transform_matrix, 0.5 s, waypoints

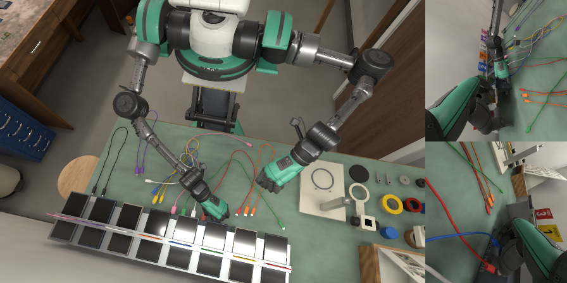R 597 119 37, 51 -2 -86, 4 100 0, 4, tips 18 33 106, 18 60 108, 6 45 62, -10 43 56, -22 41 51. L 478 282 230, 34 16 -93, -42 91 0, 14, tips 17 -27 106, 17 -67 108, 7 -44 74, -10 -40 66, -21 -39 60. Base. Camera 673 130 909, -41 -9 -91, -20 98 0
right matrix: -0.859 0.043 0.511 0.597 0.036 0.999 -0.025 0.119 -0.512 -0.003 -0.859 0.037; gripper: 0.004; thumb: 0.018 0.033 0.106; index: 0.018 0.060 0.108; middle: 0.006 0.045 0.062; ring: -0.010 0.043 0.056; little: -0.022 0.041 0.051
left matrix: -0.842 -0.421 0.338 0.478 -0.390 0.907 0.157 0.282 -0.373 0.000 -0.928 0.230; gripper: 0.014; thumb: 0.017 -0.027 0.106; index: 0.017 -0.067 0.108; middle: 0.007 -0.044 0.074; ring: -0.010 -0.040 0.066; little: -0.021 -0.039 0.060
base: 0.000 0.000 0.000

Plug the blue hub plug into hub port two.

right matrix: -0.831 0.022 0.555 0.601 0.016 1.000 -0.014 0.117 -0.556 -0.003 -0.831 0.038; gripper: 0.000; thumb: 0.020 0.054 0.094; index: 0.022 0.041 0.096; middle: 0.006 0.044 0.063; little: -0.021 0.040 0.052
left matrix: -0.844 -0.412 0.345 0.478 -0.382 0.911 0.154 0.282 -0.378 -0.001 -0.926 0.230; thumb: 0.017 -0.026 0.107; index: 0.018 -0.067 0.107; middle: 0.006 -0.044 0.074; ring: -0.009 -0.040 0.066; little: -0.022 -0.040 0.060
